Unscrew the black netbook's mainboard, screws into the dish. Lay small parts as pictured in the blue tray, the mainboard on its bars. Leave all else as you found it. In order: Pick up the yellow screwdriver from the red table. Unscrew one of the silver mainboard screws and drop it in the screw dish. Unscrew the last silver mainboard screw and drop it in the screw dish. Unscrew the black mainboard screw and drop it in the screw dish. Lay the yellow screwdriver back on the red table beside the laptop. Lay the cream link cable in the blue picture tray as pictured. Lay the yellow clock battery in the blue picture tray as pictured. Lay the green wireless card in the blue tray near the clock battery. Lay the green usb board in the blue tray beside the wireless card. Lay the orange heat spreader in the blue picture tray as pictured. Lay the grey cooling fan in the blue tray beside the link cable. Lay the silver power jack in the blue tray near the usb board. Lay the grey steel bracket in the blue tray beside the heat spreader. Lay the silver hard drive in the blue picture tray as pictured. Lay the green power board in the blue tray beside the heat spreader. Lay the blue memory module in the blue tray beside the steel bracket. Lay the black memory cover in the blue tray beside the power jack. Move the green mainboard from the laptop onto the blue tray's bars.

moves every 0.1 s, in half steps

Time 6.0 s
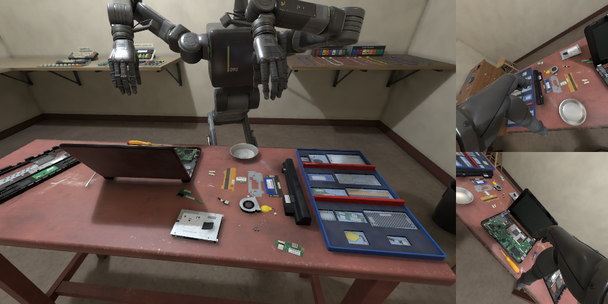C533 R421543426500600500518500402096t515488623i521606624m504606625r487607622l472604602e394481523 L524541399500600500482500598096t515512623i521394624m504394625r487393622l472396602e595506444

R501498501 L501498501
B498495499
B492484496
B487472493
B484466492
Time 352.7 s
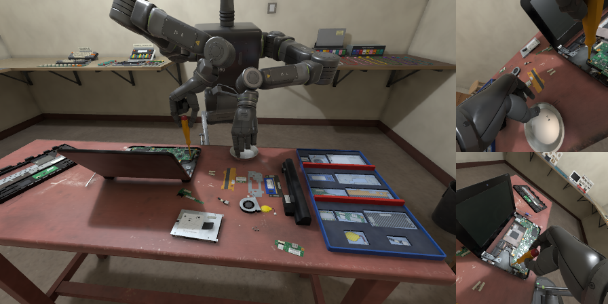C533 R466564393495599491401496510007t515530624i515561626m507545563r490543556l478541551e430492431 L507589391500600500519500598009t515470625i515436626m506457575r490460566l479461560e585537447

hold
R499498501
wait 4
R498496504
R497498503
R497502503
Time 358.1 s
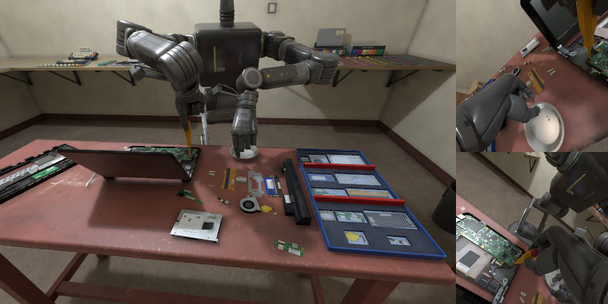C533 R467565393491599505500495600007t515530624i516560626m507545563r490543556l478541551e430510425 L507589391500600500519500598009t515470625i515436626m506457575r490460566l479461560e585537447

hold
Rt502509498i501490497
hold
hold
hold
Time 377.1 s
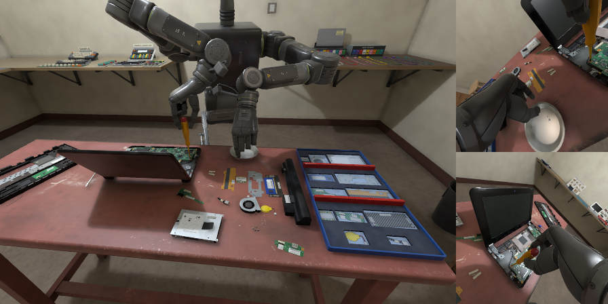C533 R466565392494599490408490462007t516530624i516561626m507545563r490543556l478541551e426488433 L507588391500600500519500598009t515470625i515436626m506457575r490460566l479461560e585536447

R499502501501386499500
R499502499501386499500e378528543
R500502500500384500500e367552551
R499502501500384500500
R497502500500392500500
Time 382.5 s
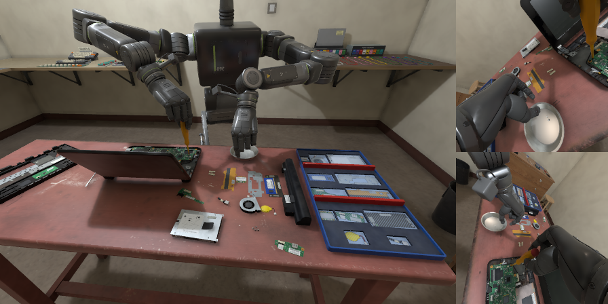C533 R466564392511599499574491434008t516530624i516560626m507545563r490543556l478541551e383500456 L507589391500600500519500598009t515470625i515436626m506457575r490460566l479461560e585537448

R501496504500556500500e506482503
R501498504500558500500e500512494
R501498501500558500500e500528486
R500496500499568501500e512530472
R501496501499586501500e531522454
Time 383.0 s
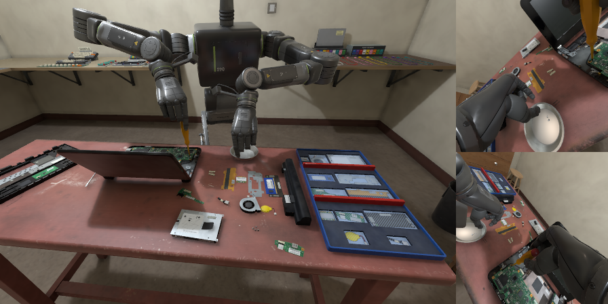C533 R465565392509599494532491406008t515530624i516560626m507545563r490543556l478541551e384501454 L507589391500600500519500598009t515470625i515436626m506457575r490460566l479461560e585537447

R503496503499604501500
R504496504500610500500
R504496504499614501500e610474424
R504498504499616501500e623468432
R504498504500616503500
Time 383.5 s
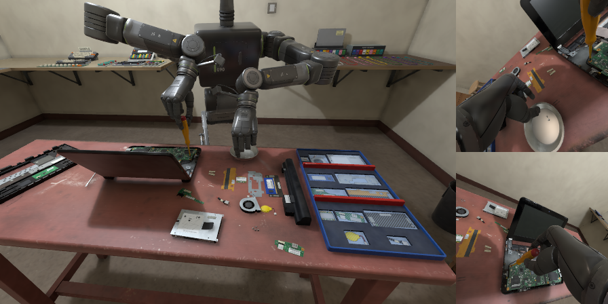C533 R465564392501599488442491419008t515530624i516560626m507545563r490543556l478541551e406498437 L507589391500600500519500598009t515470625i515436626m506457575r490460566l479461560e585537447

R504496504501616501500e619478457
R503500506504616502500e617472470
R504496504501616501500e611464484
R506496503501598501500e589478490
R504494502500556500500
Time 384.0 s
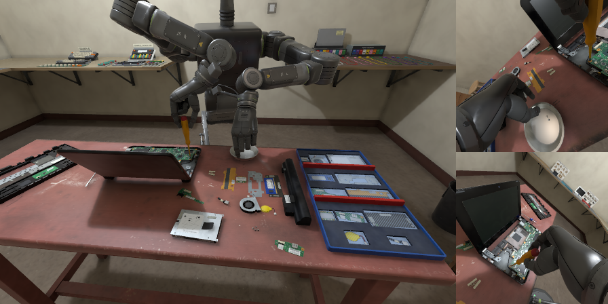C533 R466564393490599494400490502008t515530624i516560626m507545563r490543556l478541551e432492430 L507589391500600500519500598009t515470625i515436626m506457575r490460566l479461560e585537447

hold
R498500504500502500500
hold
R501498501
hold
hold
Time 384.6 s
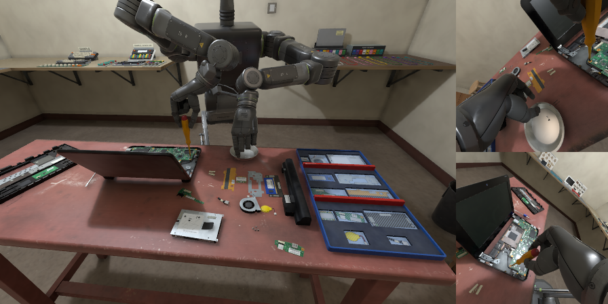C533 R466564393490599495401491511008t515530624i516560626m507545563r490543556l478541551e434492430 L507589391500600500519500598009t515470625i515436626m506457575r490460566l479461560e585537447

hold
hold
R499498501
hold
R499498501
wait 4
R499496501
R499498501
R499502501
R500506503
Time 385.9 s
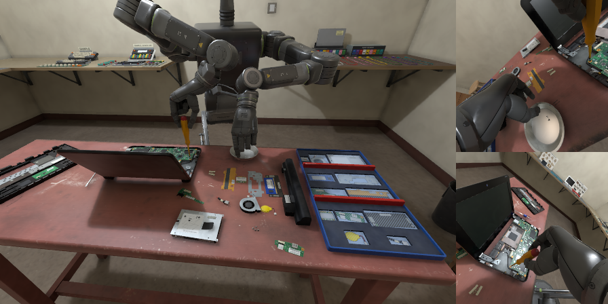C533 R465565392490599495401491511008t515530624i516560626m507545563r490543556l478541551e434492430 L507589391500600500519500598009t515470625i515436626m506457575r490460566l479461560e585537447

R500504503
hold
hold
hold
hold
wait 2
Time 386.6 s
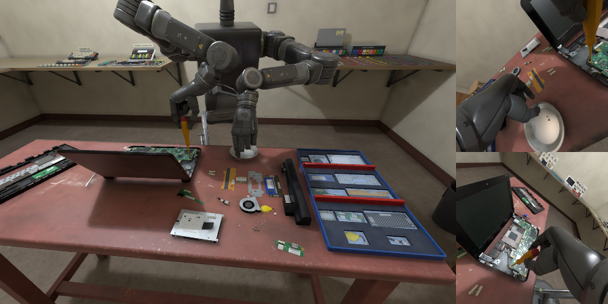C533 R465565393490599495401491511008t515530624i516560626m507545563r490543556l478541551e434492430 L507589391500600500519500598009t515470625i515436626m506457575r490460566l479461560e585537447

hold
hold
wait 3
R499500501500456500500e483482511
R497500500500410500500
R497500500500386500500
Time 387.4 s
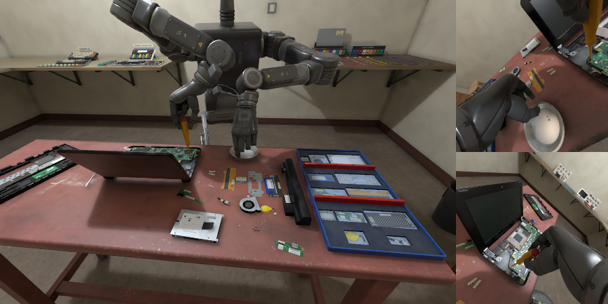C533 R465565392492599492402490482008t515530624i516560626m507545563r490543556l478541551e430489432 L507589391500600500519500598009t515470625i515436626m506457575r490460566l479461560e585537447

R499500501500386500500
R500500500500386500500e394510533
R501500499500384500500
R501500499499386499500e368552549
R500500500499388499500
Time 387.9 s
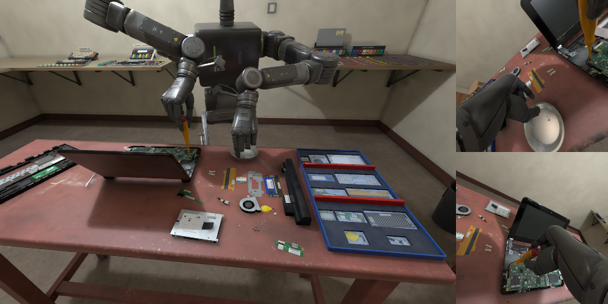C533 R466565391502599489463491408008t515530624i516560626m507545563r490543556l478541551e403492442 L507589391500600500519500598009t515470625i515436626m506457575r490460566l479461560e585537447

R500500500499392499500t502509498i501490497
R501500499500400500500e420532558
R503500500500412500500
R503500500501426499500
R503502500500434497500
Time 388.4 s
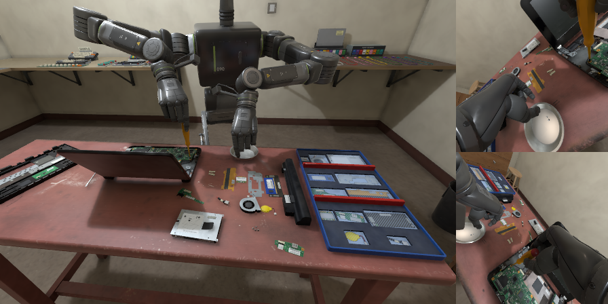C533 R466565391509599495543491410008t516530624i515560626m507545563r490543556l478541551e384500454 L507589391500600500519500598009t515470625i515436626m506457575r490460566l479461560e585537447

R501500499500438497500
R500500500500440500500e489534500
R503500500500440500500e492554488
R503500500501438499500e498564483 Le499504499
R501500501501434499500e508562476
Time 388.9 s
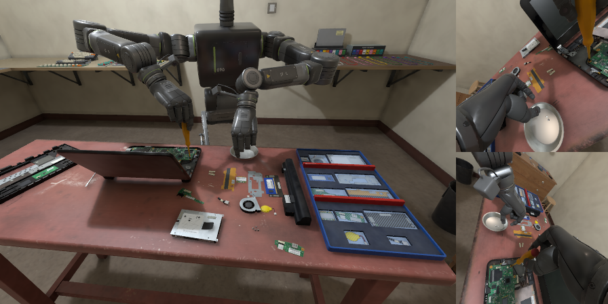C533 R467565391511599500583491445008t516530624i515560626m507545563r490543556l478541551e382510453 L507589391500600500519500598009t515470625i515436626m506457575r490460566l479461560e585537447

R503500503501420499500e525566460
R504500504501408499500t500509498
R506500503501396499500
R506500503500388500500
R505500506501386499500e603508426
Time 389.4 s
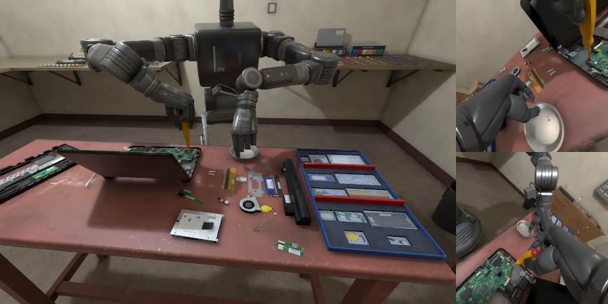C533 R467565392507599508597491523008t516530624i515560626m507545563r490543556l478541551e394521440 L507589391500600500519500598009t515470625i515436626m506457575r490460566l479461560e585537447

R504500507501384499500e614498429
R501500507501384501500e621490439
R503500506500388503500
R503500506500402503500e602478465
R503500506500418503500e587450479
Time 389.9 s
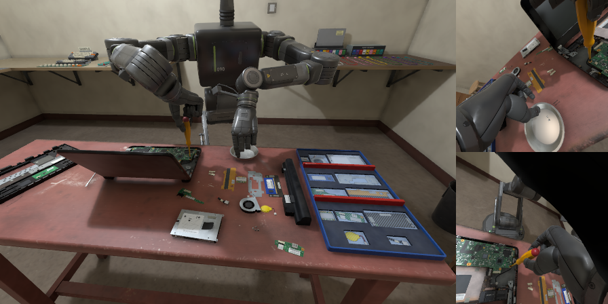C533 R467565393499599511536490593008t516530624i515560626m507545563r490543556l478541551e421519426 L507589391500600500519500598009t515470625i515436626m506457575r490460566l479461560e585537447

R498498504500428503500e580424491
R497498503500448503500t499509498e562440496
R497498503499474501500
hold
hold
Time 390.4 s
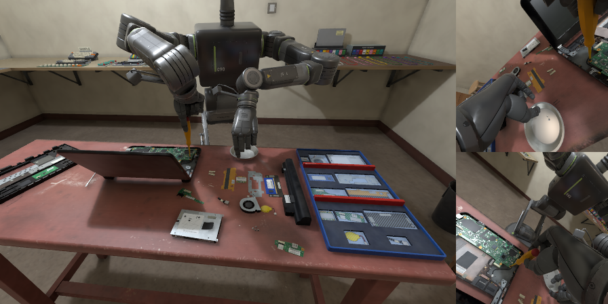C533 R467565393494599509500491600008t515530624i515560626m507545563r490543556l478541551e432507426 L507589391500600500519500598009t515470625i515436626m506457575r490460566l479461560e585537447

hold
hold
hold
hold
hold
hold
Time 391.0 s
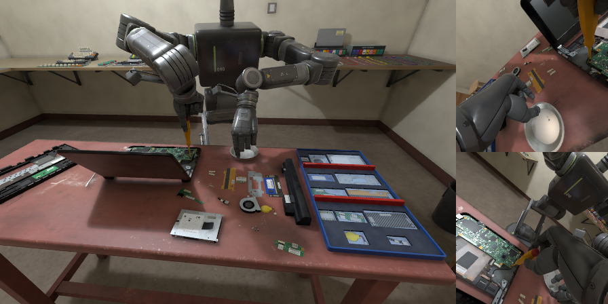C533 R467565393494599509500491600008t515529624i515560626m507545563r490543556l478541551e432507426 L507589391500600500519500598009t515470625i515436626m506457575r490460566l479461560e585537447

hold
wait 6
R501496501
R501492501500506500500e506494500
R501492501500544500500e480496502
R500494500500586500500t502510498e437506512
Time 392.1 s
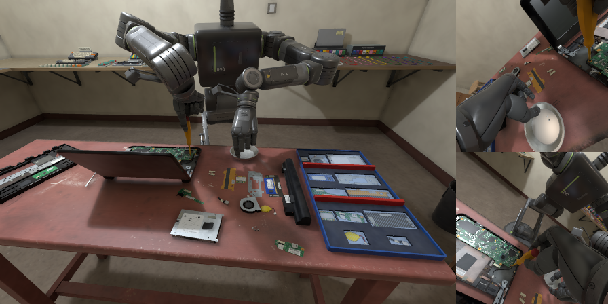C533 R467565393495599510511491599008t514529624i515560626m507545563r490543556l478541551e430506426 L507589391500600500519500598009t515470625i515436626m506457575r490460566l479461560e585537447

R499496499501608499500
R499496499501614499500e384534532
R500496500500616500500e373544545
R499496499500616500500
R499494499499616499500
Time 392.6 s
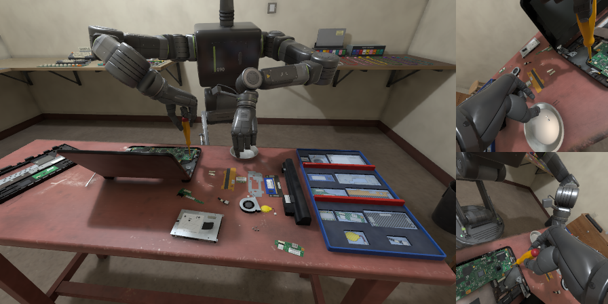C533 R467565392505599511588491546008t515529625i515560626m507545563r490543556l478541551e402512436 L507589391500600500519500598009t515470625i515436626m506457575r490460566l479461560e585537447

R500494500499614499500
R499496501499606499500e421484571
R499496501499598499500
R499496501499586499500e462464550 Le497502500
R500496503499572499500
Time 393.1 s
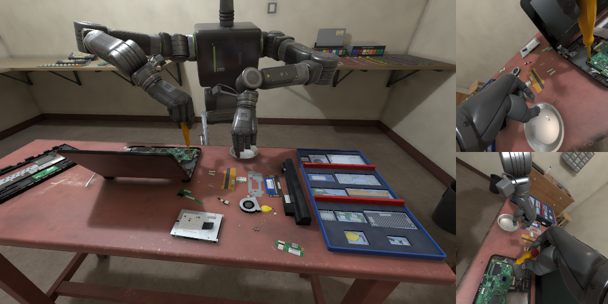C533 R466565391511599502591491460008t515529625i515560626m507545563r490543556l478541551e384508452 L507589391500600500519500598009t515470625i515436626m506457575r490460566l479461560e585537447

R501496504499562499500
R501498504500558500500
R501498504500558500500e504474507
R501498504500560500500e499498501
R500498503500562500500e500518492
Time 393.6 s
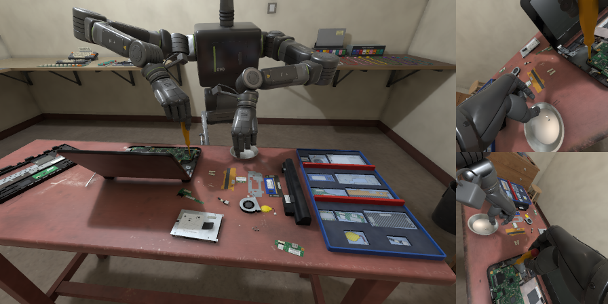C533 R466565392511599496559490420008t515529625i515560626m507545563r490543556l478541551e383501456 L507589391500600500519500598009t515470625i515436626m506457575r490460566l479461560e585537447

R500496500500562500500e505528482
R501498501499578501500e520536462 Le500502500
R501496501499598501500
R501494504497612500500
R503496506497614500500
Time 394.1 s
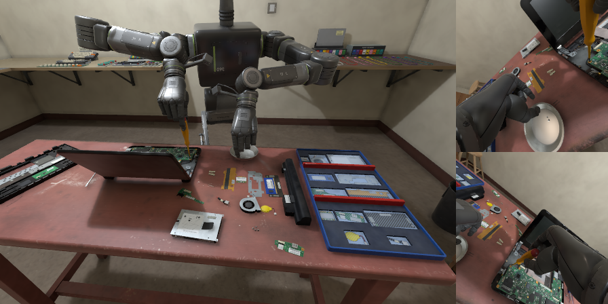C533 R465564392506599489488490401008t515529625i515560626m507545563r490543556l478541551e391505445 L507589391500600500519500598009t515470625i515436626m506457575r490460566l479461560e585537447

R504498504499616501500e616470425
R503498503501616501500e627472433
R504496504501616504500e628458449
R504498507503614503500e628448470
R504494504500614503500e621446483
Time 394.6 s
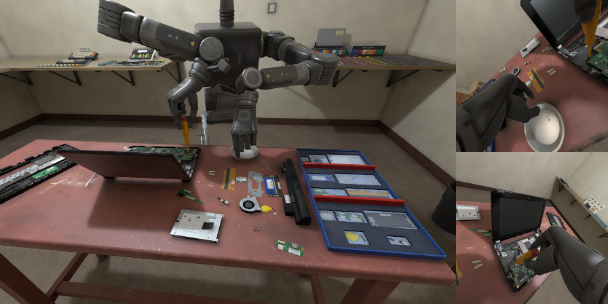C533 R466565392494599489411490457008t515529625i515560626m507545563r490543556l478541551e421496431 L507589391500600500519500598009t515470625i515436626m506457575r490460566l479461560e585537447

R504496504501612501500e606462491
R504494502500578500500e577480494
R501496501500536500500t500510497
hold
hold
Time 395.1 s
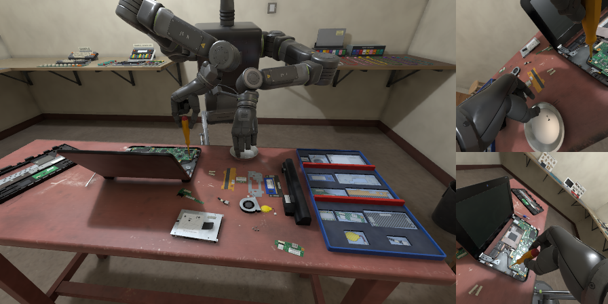C533 R466564393488599495401489511008t515530625i515560626m507545563r490543556l478541551e436491430 L507589391500600500519500598009t515470625i515436626m506457575r490460566l479461560e585537447

hold
hold
hold
R501498501
hold
hold
R501498501
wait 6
R501496499
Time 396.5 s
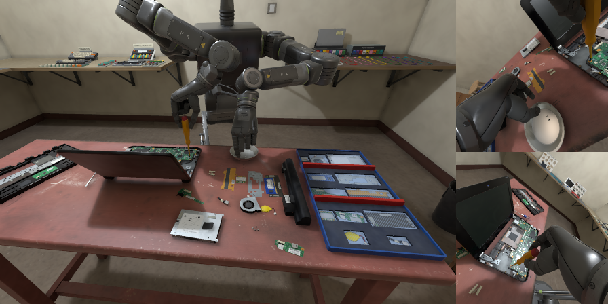C533 R466564392488599495401489510008t515530624i515560626m507545563r490543556l478541551e436491430 L507589391500600500519500598009t515470625i515436626m506457575r490460566l479461560e585537448

R501498499
R500502500
R500506503
R500504503
hold
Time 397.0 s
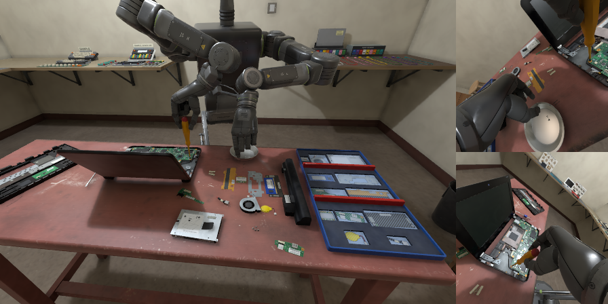C533 R466565392488599495401489510008t515530624i515560626m507545563r490543556l478541551e436491430 L507589391500600500519500598009t515470625i515436626m506457575r490460566l479461560e585537448

hold
hold
R500500500
hold
hold
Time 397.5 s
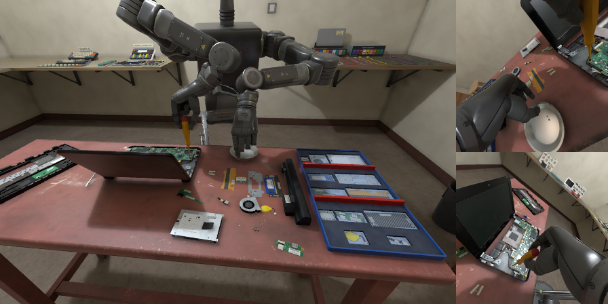C533 R466565392488599495401489510008t515530624i515560626m507545563r490543556l478541551e436491430 L507589391500600500519500598009t515470625i515436626m506457575r490460566l479461560e585537448

hold
hold
hold
hold
hold
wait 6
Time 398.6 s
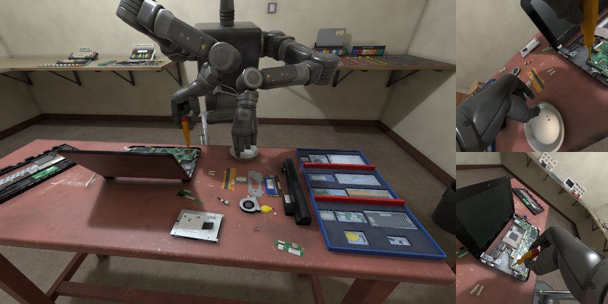C533 R466565392488599495401489510008t515530624i515560626m507545563r490543556l478541551e436492430 L507589391500600500519500598009t515470625i515436626m506457575r490460566l479461560e585537447

hold
hold
R500496503
R500492503t502510497
hold
hold
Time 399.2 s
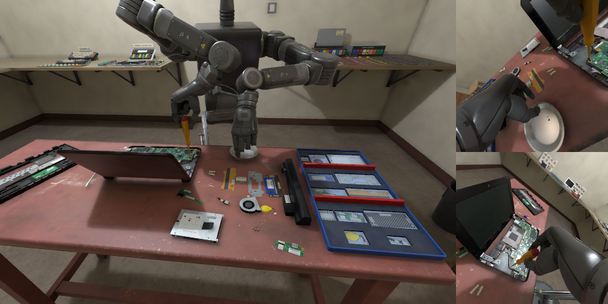C533 R466565392488599495401489510008t515530624i515560626m507545563r490543556l478541551e436491430 L507589391500600500519500598009t515470625i515436626m506457575r490460566l479461560e585537447

R501500501
R500504500
hold
R500500503
R500498503
hold
